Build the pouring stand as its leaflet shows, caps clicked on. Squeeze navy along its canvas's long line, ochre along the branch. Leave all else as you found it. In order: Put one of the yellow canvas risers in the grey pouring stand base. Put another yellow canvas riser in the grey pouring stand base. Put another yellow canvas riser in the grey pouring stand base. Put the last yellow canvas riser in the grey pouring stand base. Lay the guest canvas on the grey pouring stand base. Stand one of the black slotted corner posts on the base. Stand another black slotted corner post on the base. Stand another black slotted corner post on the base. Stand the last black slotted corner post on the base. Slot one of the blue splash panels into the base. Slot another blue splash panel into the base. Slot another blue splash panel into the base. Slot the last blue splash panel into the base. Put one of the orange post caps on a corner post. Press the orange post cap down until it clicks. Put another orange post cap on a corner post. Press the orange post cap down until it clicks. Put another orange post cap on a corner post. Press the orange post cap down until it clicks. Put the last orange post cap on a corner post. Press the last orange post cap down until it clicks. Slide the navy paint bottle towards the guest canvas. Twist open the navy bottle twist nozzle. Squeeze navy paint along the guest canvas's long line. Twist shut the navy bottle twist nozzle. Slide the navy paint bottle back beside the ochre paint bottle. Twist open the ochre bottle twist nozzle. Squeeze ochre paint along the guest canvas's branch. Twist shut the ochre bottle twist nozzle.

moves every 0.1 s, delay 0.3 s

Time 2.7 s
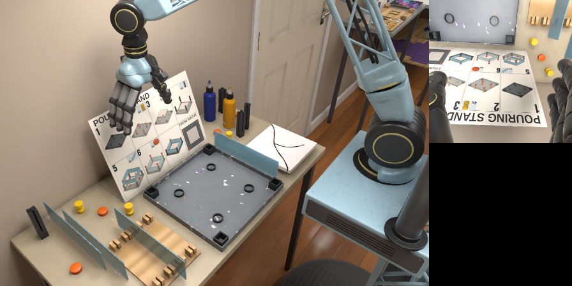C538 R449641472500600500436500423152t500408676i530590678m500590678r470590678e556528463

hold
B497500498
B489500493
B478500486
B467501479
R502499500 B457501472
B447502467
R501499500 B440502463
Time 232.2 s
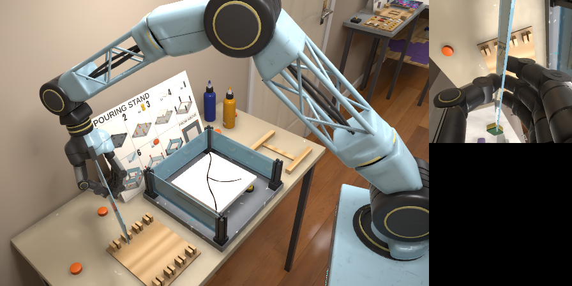C538 R431669423520597484588489547000t500489676i530509678m500509678r470510678e514545405

R569490515501523499500
R569492515501523498500
R569494514501523499500
R569496515501524499500
R570497515501524499500
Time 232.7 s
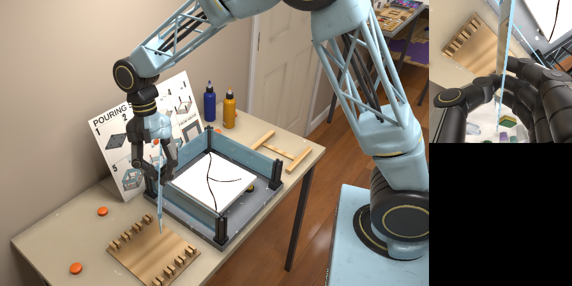C538 R470662431511597479599490503000t500489676i530509678m500509678r470510678e546523401

R569499515500523499500
R569500514501523499500
R567499514501523499500
R559501512501520499500
R544506510500514499500
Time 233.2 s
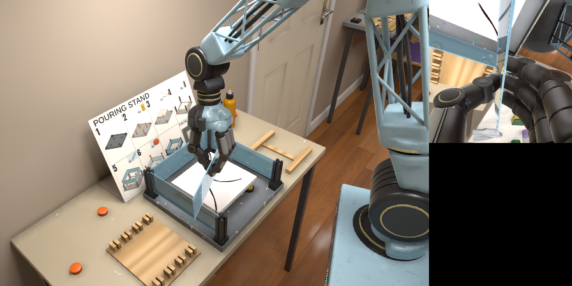C538 R501660437502597477594490466000t500489676i530509678m500509678r470510678e565515398

R527511506500509498500
R512515504
R503515501
hold
R500502500
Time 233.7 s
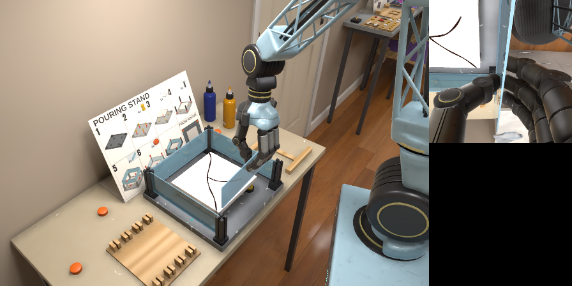C538 R528663443496597478578489438000t500489676i530509678m500509678r470510678e580512396

hold
hold
R499501501
R499503501500501500500
R499505501
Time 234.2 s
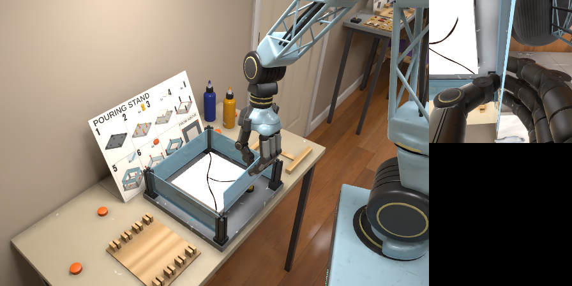C538 R529666443496598478578489439000t500489676i530509678m500509678r470510678e578512397

R499506501499501499500
R500506501
R500506501500500500500
R500505499
R499504497
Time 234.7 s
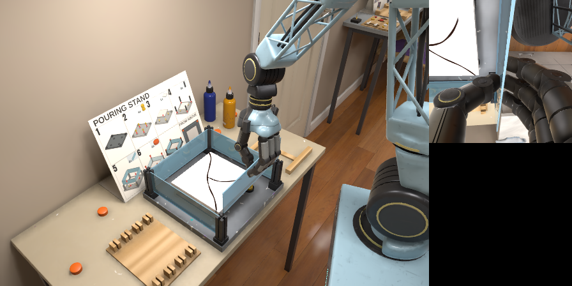C538 R528668443497597478577488438000t500489676i530509678m500509678r470510678e576513398

R498504497
R499504499499500501500
R500505501498500502500
R501505502498500502500
R502506502498500502500
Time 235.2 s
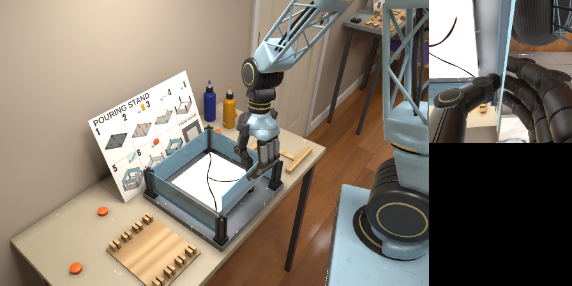C538 R528671442497597478577488438000t500489676i530509678m500509678r470510678e573514399

R502505502498500502500
R502505502
R502503502499500501500
hold
hold
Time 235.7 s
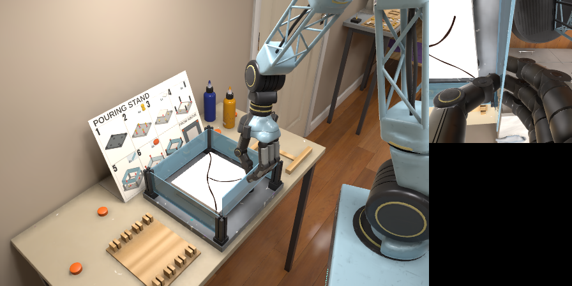C538 R528674443493596474578489438000t500489676i530509678m500509678r470510678e570515403

R500500500
hold
R500508500e496502508
R500518500e488506514
R500525501
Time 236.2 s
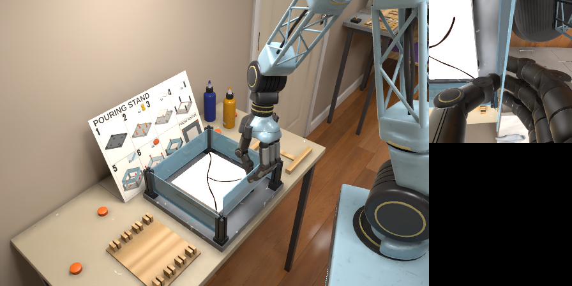C538 R529674443493596473578489438000t500489676i530509678m500509678r470510678e570515403

R500527500
R500526500
R500526500500501500500
R500521500
R501515500
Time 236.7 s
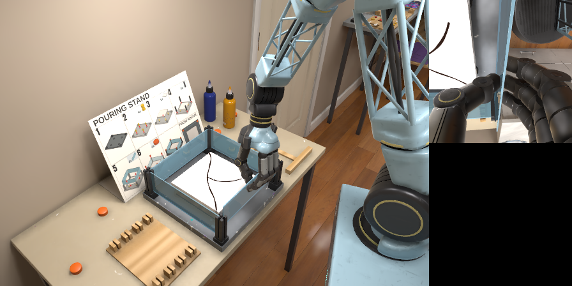C538 R529685443493596473578488439000t500489676i530509678m500509678r470510678e563518410

R500508500t500525486i500486494m500485494r500485494
hold
R500500500
hold
Rt500523487i500488494m500487494r500487494
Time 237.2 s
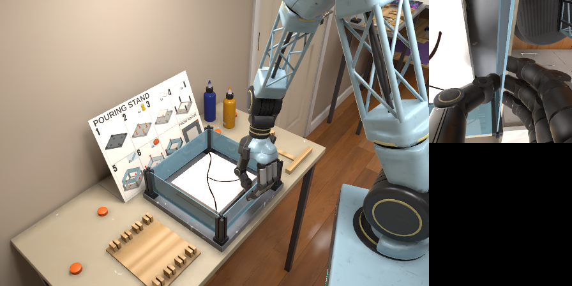C538 R529693443493596473577488438000t500490675i530509678m500509678r470510678e556522417

Rt500511496i500494498m500494498r500494498
R500500500t500499500i500500501m500500501r500500501
Ri500501500m500501500r500501500
R499500500
Rt500500499i500501499m500501499r500501499
Rt500499499i500502499m500502499r500502499
Rt500494500i500506500m500506500r500506500
Rt500491500i500507500m500507500r500507500
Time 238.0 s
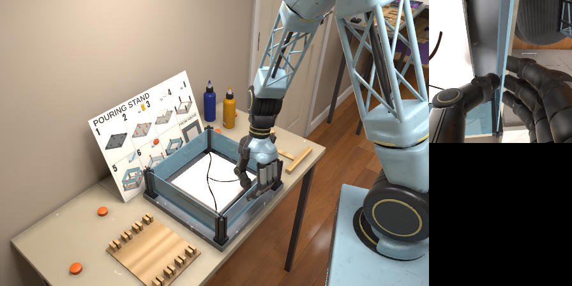C538 R528693443493596473577488438001t500487676i530511678m500511679r470512678e556522416

R500495500t500493500
R500488500r500502500
R500483500t500499500m500501500
R500482500
R500486500
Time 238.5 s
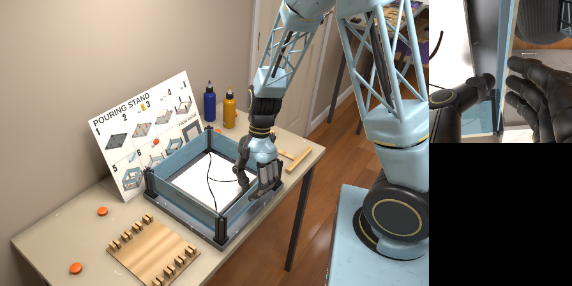C538 R528691444493596473577488438015t500480676i530518678m500518678r470519678e557522416

R500493500
hold
hold
hold
Rt500496502i500507503m500504501r500507503
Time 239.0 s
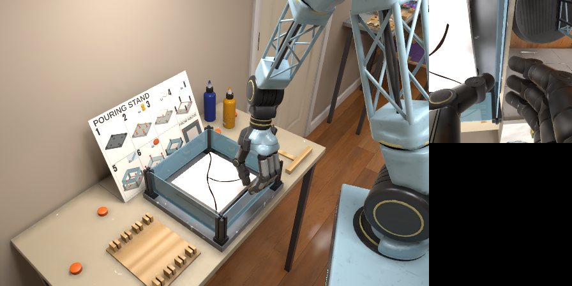C538 R528685443493596473577489438016t500479676i530518678m500519678r470519678e562519411

Rt500477507i500532507m500523506r500530506
Rt500456507i500562502m500548505r500562502
Rt500440500i500587482m500559499r500587483
Rt500447494i500571475m500549494r500573475
Rt500467493i500535483
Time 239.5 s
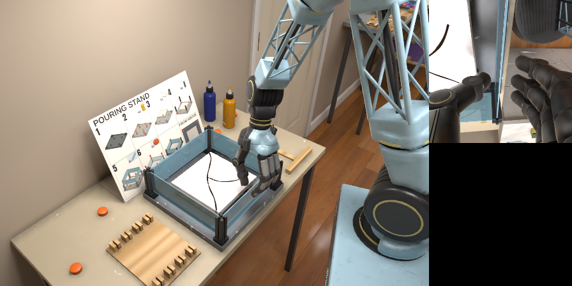C538 R528685444493596473577488438058t500460682i530550685m500542684r470549685e562519411

Rt500484494i500516489r500518486
Ri500510492
hold
R500495500t500501499m500497499
R500488500t500506500m500493500
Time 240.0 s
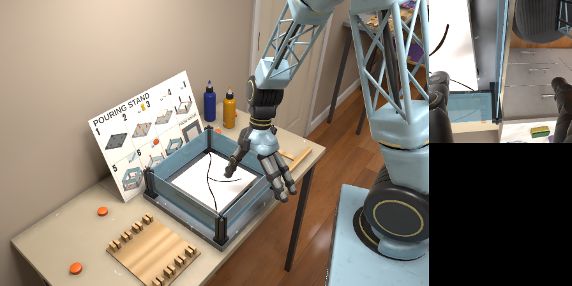C538 R528685444493596473577488438152t500410677i530621660m500590679r470621660e562519411

R494484497501497500500t500509500m500491500
R484486493501493501500t500510500m500490500
R468491488502485501500t500510500m500490500
R453496482502478502500t500508500m500490500
R442499477503473503500t500507499m500490499
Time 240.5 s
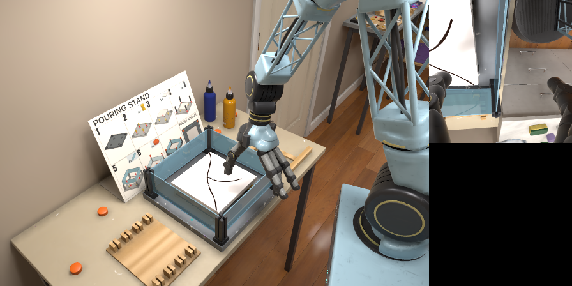C538 R527681443493596474579489440142t500416676i530625657m500581679r470620661e564517408

R438500475503471503500t500506499m500489499
R437500475504470504500t500506500m500489500
R437501475504470504500t500507500m500490500
R437502474504470504500t500508500m500489500
R437503474503470504500t500509500m500489500e469514498
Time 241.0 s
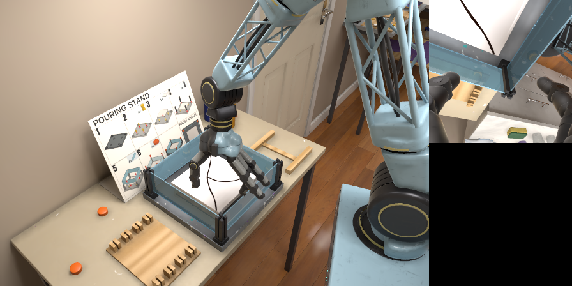C538 R501679433501597477597494478114t500428676i530625657m500565678r470620661e556519404

R437505474503470504500t500509500m500489498e468516498
R437507476504471504500t500509500m500489493e466519497
R438509475504471504500t500509500m500489488e464521495
R438511475503471504500t500509500m500489485
R439513476503471504500t500509500m500490489
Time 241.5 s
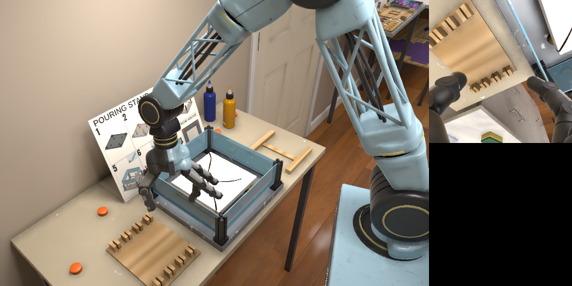C538 R469681420506599485595499532086t500438676i530625657m500548677r470620661e539526401

R439515476504471504500t500509495m500496494
R440516475504471504500t500510490m500497498
R440517476504471504500t500511486m500499500
R440518477503472505500t500510486
R441517477503472505500t500508493m500499500
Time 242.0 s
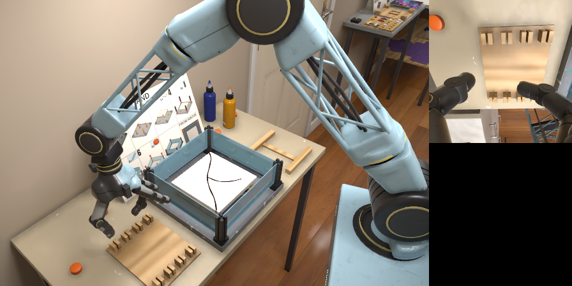C538 R437687408507600494566500575057t500452674i530625657m500533660r470620661e520539398

R449518481503476504500t500503502i500497503m500491497r500503497
R460520485503481503500t500496504i500501500m500499500r500505496
R475524491502488503500t500499498m500502501
R488526497501494502500t500501497i500500499m500501500
R497526501t500503496m500502500r500504496e491514505
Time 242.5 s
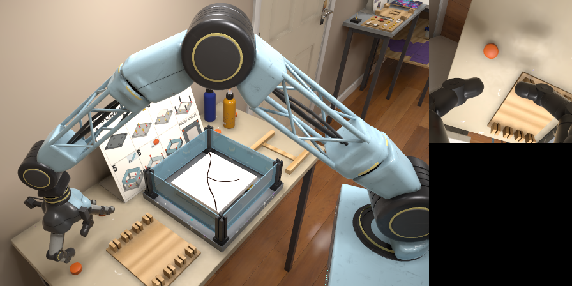C538 R407697396503600502521497598040t500464662i530624658m500527659r470619662e499560392

R500522502i500502498e493511506
R501515502t500502499m500502501e496506503
Rr500504496
Rr500503497
hold
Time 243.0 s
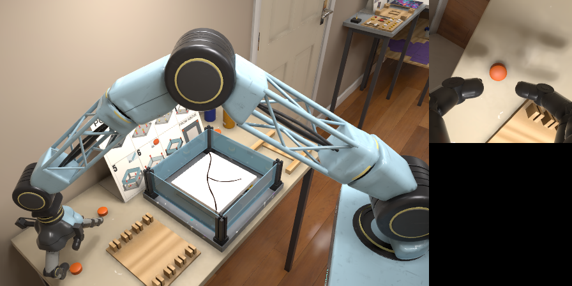C538 R403708395501600503516497599042t500465658i530621660m500531660r470622660e494567393

hold
R501505500
R502514499499500500500r500503497
R502521499
R501523500
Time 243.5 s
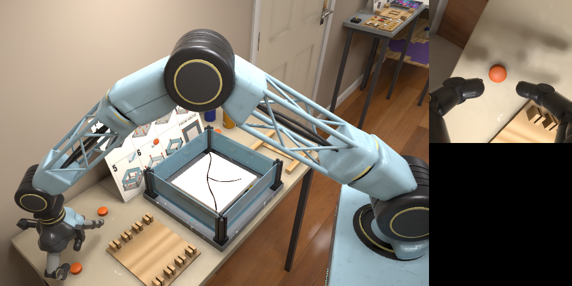C538 R404709395501600503516497599042t500466658i530623659m500531660r470621661e493568393

R500518500r500503497
R500514500
R500508500r500503497
R500503500500500501500r500506494
hold
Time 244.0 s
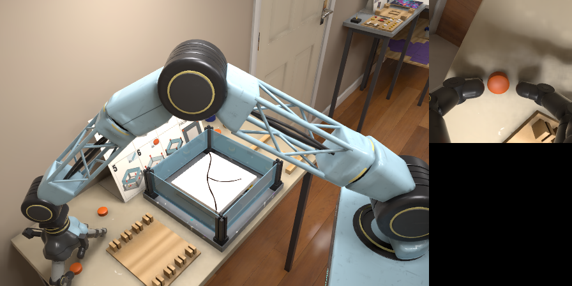C538 R404719395501600502516498599042t500466658i530623659m500531660r470618662e490573393

Rt500501500i500502498m500499500
Rt500504500m500496500
Rt500506500m500495500
Rm500495500
Rt500504500m500495500
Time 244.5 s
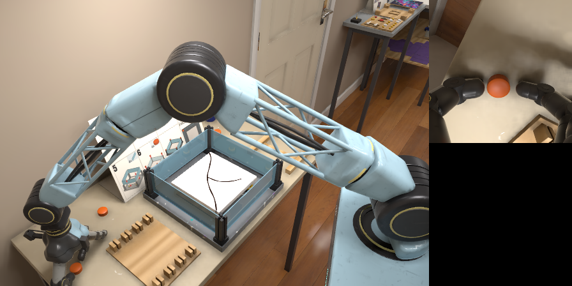C538 R404720395500600502516498599040t500467658i530622659m500530660r470619662e490573393

Rm500495500
Rt500503500m500495500
Rt500499500i500502498m500498499r500505495
Rt500500499i500498501m500497498r500502498
Ri500496503r500499501
Rt500503499i500496503m500495498r500498502
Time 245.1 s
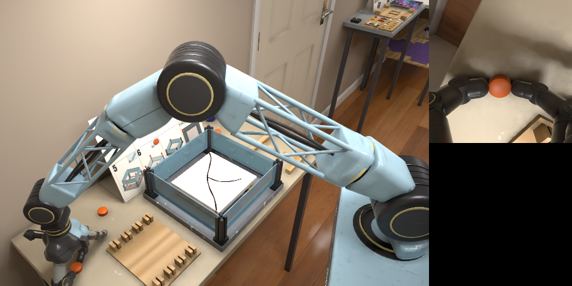C538 R404720395500600502516498599028t500472658i530622659m500524661r470619662e490573393

Ri500498501m500496499r500498502
Ri500499501r500497502
hold
R500499499
R500495499i500499500
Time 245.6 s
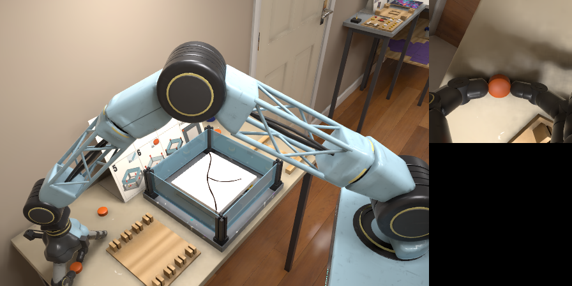C538 R404720395500600503516497599028t500472658i530614666m500523660r470616664e490573393

R500490500
R501487501
R500479501i500495503r500503498
R500468500i500493504
R505455501
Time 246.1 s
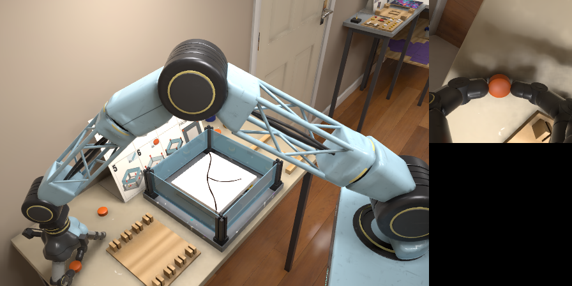C538 R404716395500600502516498599028t500472658i530613666m500523660r470610669e491571393

R515449503500499500500
R530454506500498499500e532460507
R546465510500496499500
R558474513500495499500
R562477513499495499500
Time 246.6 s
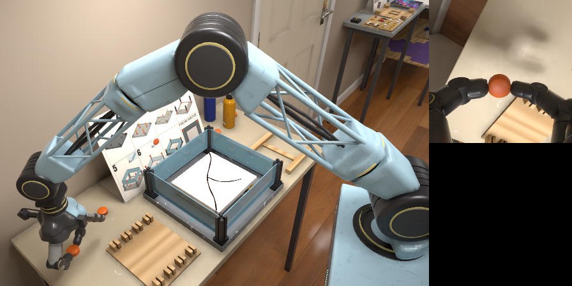C538 R410695396500600502515498599028t500472658i530606670m500523660r470613667e502556394

R564479512499496499500
R564481514500496499500
R565483514500495499500
R565486513500495499500
R566490514500495498500
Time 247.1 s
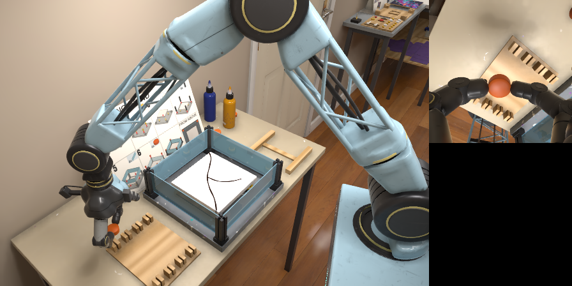C538 R441684402499600502507498600028t500472658i530606670m500523660r470613667e525535397

R566493514500495498500
R567496514500495499500
R567498514500495499500e543482502
R565500513500495499500
R562500513500496499500
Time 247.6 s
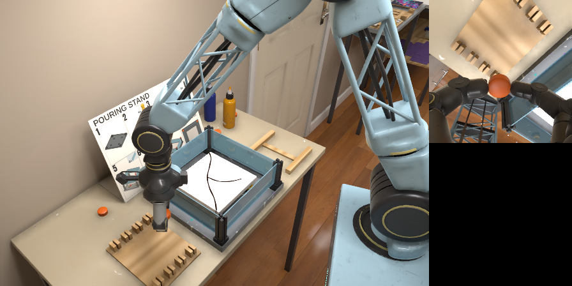C538 R474679409499600502498498600028t500472658i530606670m500523660r470613666e549521397

R552503510500496499500
R538507507
R521513505500498498500
R509517503
R502514501500500499500
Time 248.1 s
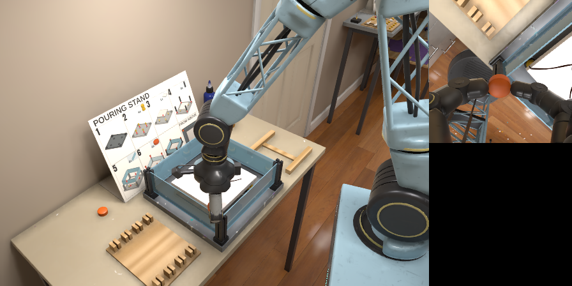C538 R501679414499600502491498600028t500472658i530606670m500523660r470613666e565515396

hold
hold
hold
hold
R499501500
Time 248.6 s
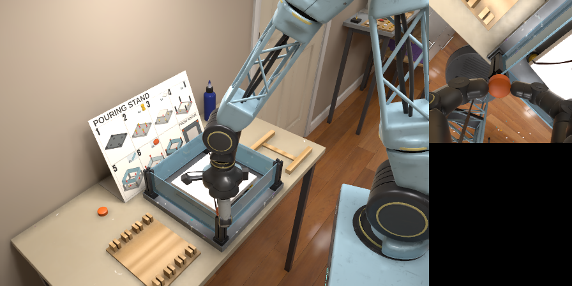C538 R505685415500600502490498599028t500472658i530606670m500523660r470613666e562516398

R499503499
R499505499
R500505500
R500505500
R500505500
R500505500
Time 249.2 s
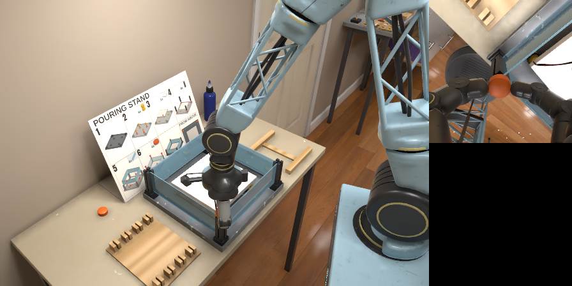C538 R505686415500600502490498599028t500472658i530606670m500523660r470613666e560517399

R500505500
R500504500
hold
R500499500
hold
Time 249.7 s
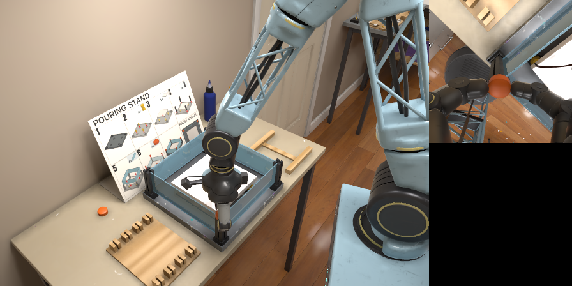C538 R504689415500600502490498599028t500472657i530606670m500523660r470613666e558518400

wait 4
Rt500501499m500498499
Rt500500499m500499500
Rt500499500m500501500
hold
Rt500499500m500501500
Rt500498500m500502500
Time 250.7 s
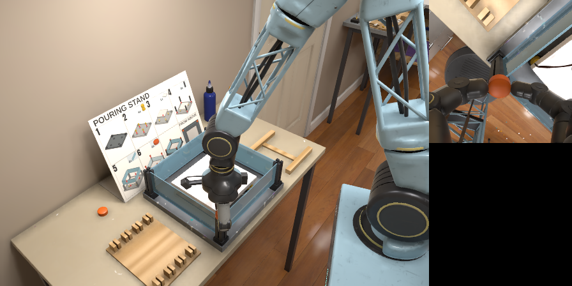C538 R504688415500600502490498599030t500471657i530606670m500524660r470613666e558518400

Rt500494501i500501499m500506500
Rt500493501i500509494m500507500r500506495
Rt500496501i500514491
Rt500499500i500514491
Ri500509493r500505496
Ri500504496r500505496
Ri500503497r500505496
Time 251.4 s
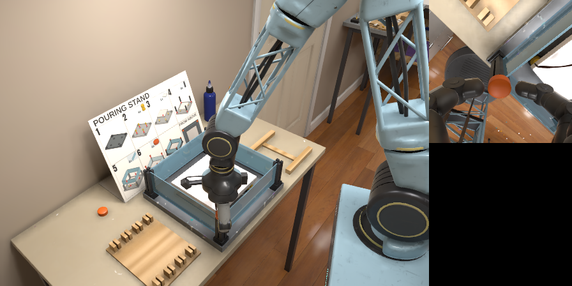C538 R504688415500600502490498599042t500466658i530614665m500531660r470615665e558518400

Rr500505495
R501494502r500505495
R501483505
R500482513i500505496r500503497
R499492522
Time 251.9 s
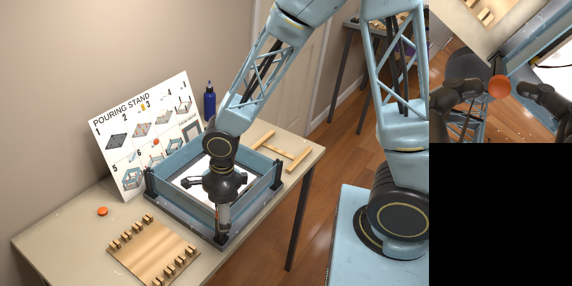C538 R504688415500600502490498599043t500466658i530621660m500532660r470620661e559517400

R498503523500500500500i500503497r500503497
R499506513r500506494
R501505503
R500505499
R499506500
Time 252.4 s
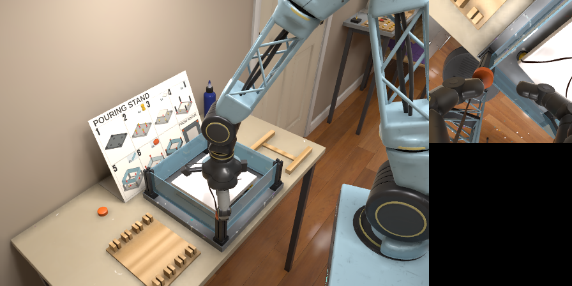C538 R504684423500600501490499599043t500466658i530625657m500532660r470618663e562517402

R500507500
R500508500t500499502r500506495
R500509500t500498503
R500509501t500497505
hold
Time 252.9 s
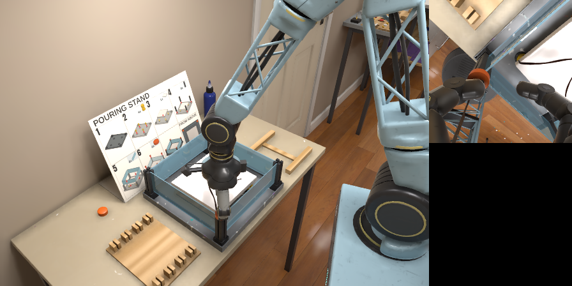C538 R504686423500600501490499599041t500468655i530625657m500532660r470619662e560517403

Rt500496507
Rt500495507
Rt500495508
R500505501t500494508
R500497501502500500500
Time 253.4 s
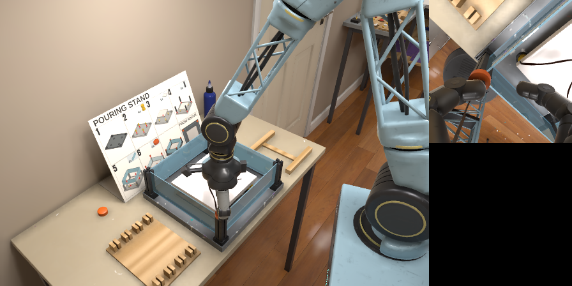C538 R504686423500600500490500599040t500469654i530625657m500532660r470625657e560517403

R498489501501498500500t500493508
R493482501501493500500t500495505
R480481502501484501500t500499500
R465488505501473501500t500503496
R454497507501466500500t500504495
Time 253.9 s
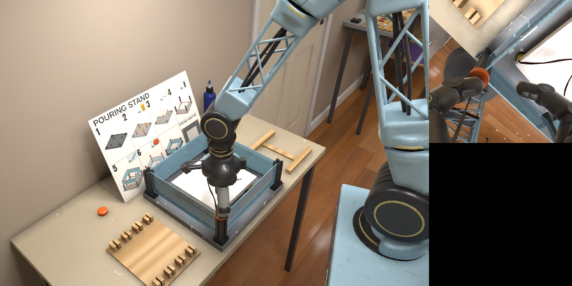C538 R504683423500600500488500599046t500463662i530625657m500532660r470625657e563517402

R448501509501462499500
R445503510501462500500
R441506512500463501500e466522532
R438510515500466501500e463527535
R437513517500470501500e461531533
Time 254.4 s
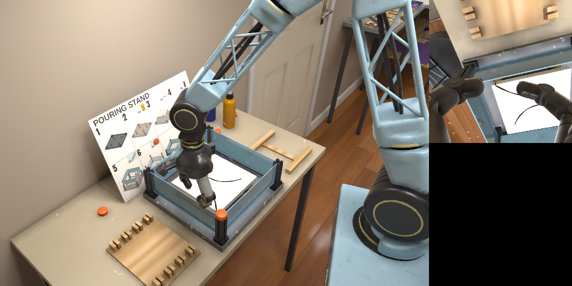C538 R483679426500600501439499579043t500466658i530625657m500532660r470625657e557519406

R437515516501473501500e460534530
R437516517501476501500
R437517518501477501500
R437517518501477501500
R437517517501477501500
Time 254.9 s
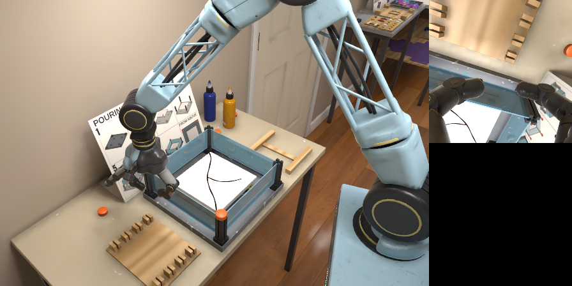C538 R451684433499600500406499534042t500466658i530625657m500532660r470625657e537534423

R438517516500478502500
R446519515500481502500
R458520512501485502500
R473523508501490501500
R487526504
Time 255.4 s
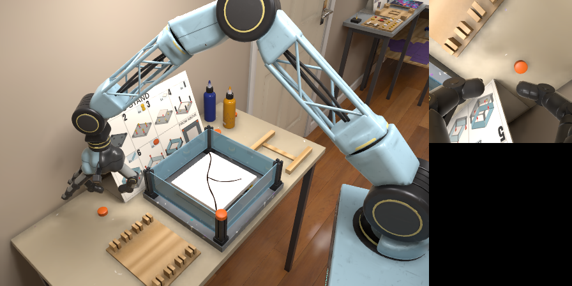C538 R417694443499600500400499491042t500466658i530625657m500532660r470625657e514561436

R495527501e492516506
R499522500501500502500e495511505
R501515500e497506503
R501507500500500501500e499502500
hold
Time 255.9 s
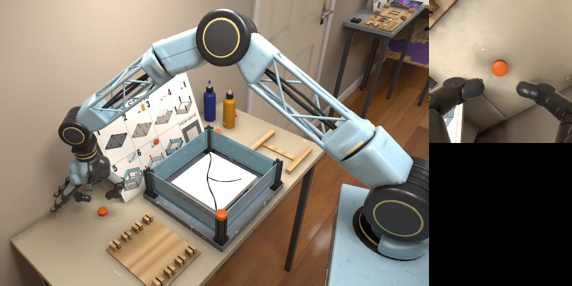C538 R410707445499600500402499481042t500466658i530625657m500532660r470625657e506573439

hold
hold
R500508499
R499517499
R499524499
R499522500
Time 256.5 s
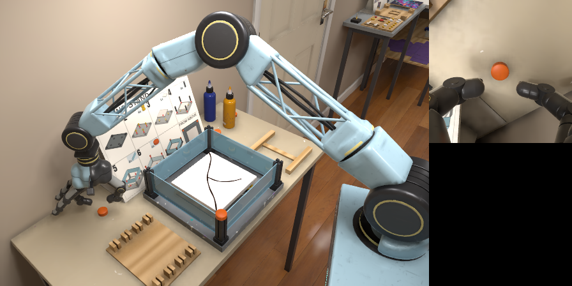C538 R410708445498600500402498481042t500466658i530625657m500532660r470625657e506574439

R500517500
R500512500
R500506500
hold
hold
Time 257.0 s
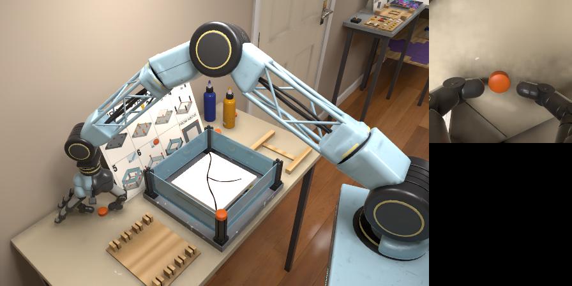C538 R409719445498600500402498481042t500466658i530625657m500532660r470625657e502580439

Rt500504500m500498500
Rt500507500m500495500
Rm500495500
Rm500495500
Rt500503500m500495500
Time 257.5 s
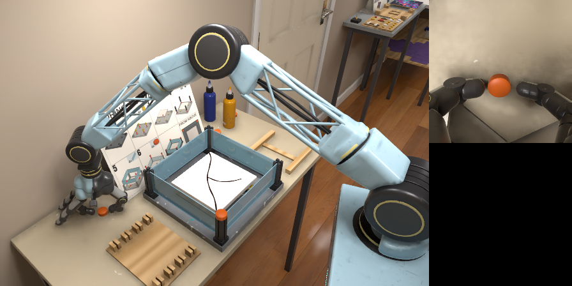C538 R409720445498600500402498481038t500469658i530625657m500530660r470625657e502580439

Rm500495500
Rt500498500m500499500
Rt500499499i500497502m500497498r500499501
Rt500500499i500493506m500496498r500495504
Rt500503498i500493506m500496498r500493506
Rt500503499i500492506r500493506
